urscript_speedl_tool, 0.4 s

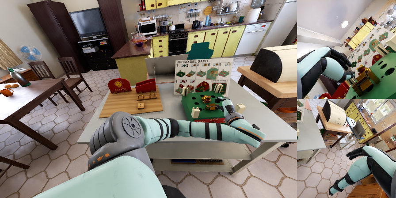R 397 41 -28, 0 100 0, 90 0 44, 81, tips 13 -10 103, 18 89 104, 3 90 105. L 335 407 399, -1 60 80, 2 80 -60, 13, tips 13 -27 104, 18 -52 105, 4 -52 105. Base. Head 64 36. Camera 575, -8 63 77, 99 12 0

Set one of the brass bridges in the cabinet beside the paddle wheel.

speedl(in_tool([-0.001, 0.001, 0.000, 0.00, 0.00, 0.00]), a=5) # right
rq_move(0) # right
set_thumb([0.000, 0.000, 0.000]) # right
set_index([0.000, 0.000, 0.000]) # right
set_middle([0.000, 0.000, 0.000]) # right
speedl(in_tool([-0.107, -0.070, 0.035, -0.25, 0.01, -0.01]), a=5) # left
rq_move(184) # left
set_thumb([0.000, 0.014, 0.000]) # left
set_index([0.000, -0.010, 0.000]) # left
set_middle([0.000, -0.013, 0.000]) # left
set_base([0.000, 0.000, 0.000])
set_head([0.00, 0.00])
